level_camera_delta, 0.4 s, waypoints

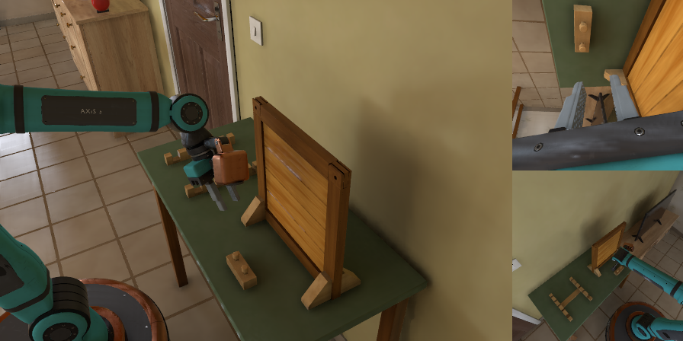R -101 674 791, 35 90 -28, 68 -4 73, 32. Base. Camera 1585, -3 60 80, 100 5 0

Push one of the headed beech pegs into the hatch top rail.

R490628490479479480500 B500500500
